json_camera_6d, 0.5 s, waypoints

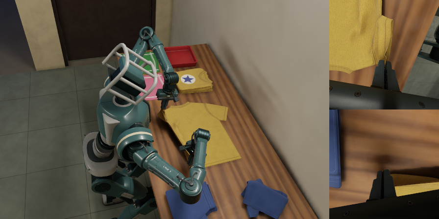R 131 273 1611, -22 72 66, -56 -64 52, 2. L -7 -14 1797, -22 72 66, -94 3 -33, 3. Base. Camera 1384, 5 -70 -71
{"right": {"position": [0.131, 0.273, 1.611], "rotation": [-0.799, 0.254, -0.545, -0.560, -0.644, 0.521], "gripper": 0.002}, "left": {"position": [-0.007, -0.014, 1.797], "rotation": [0.257, 0.697, -0.670, -0.942, 0.026, -0.334], "gripper": 0.003}, "base": [0.000, 0.000, 0.000]}

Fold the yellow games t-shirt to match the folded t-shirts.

{"right": {"position": [0.133, 0.270, 1.611], "rotation": [-0.798, 0.248, -0.549, -0.558, -0.649, 0.518], "gripper": 0.000}, "left": {"position": [-0.001, -0.018, 1.796], "rotation": [0.257, 0.697, -0.670, -0.942, 0.026, -0.334], "gripper": 0.005}, "base": [0.000, 0.000, 0.000]}
